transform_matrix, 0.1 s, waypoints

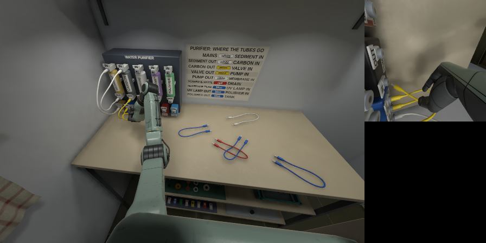R 427 -679 103, 84 -37 -40, -13 58 -80, 7, tips 19 37 149, 21 74 150, 8 52 89, -14 48 80. Base. Head -84 43. Camera 38 -83 626, 7 -73 -68, -100 -10 0
matrix: -0.527 -0.126 0.841 0.427 -0.726 0.582 -0.367 -0.679 -0.443 -0.803 -0.398 0.103; gripper: 0.007; thumb: 0.019 0.037 0.149; index: 0.021 0.074 0.150; middle: 0.008 0.052 0.089; ring: -0.014 0.048 0.080
base: 0.000 0.000 0.000
head: -1.472 0.749

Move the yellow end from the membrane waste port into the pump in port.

matrix: -0.546 -0.067 0.835 0.439 -0.665 0.641 -0.384 -0.698 -0.510 -0.764 -0.395 0.093; index: 0.021 0.074 0.151; middle: 0.008 0.053 0.089; ring: -0.013 0.048 0.079
head: -1.460 0.749
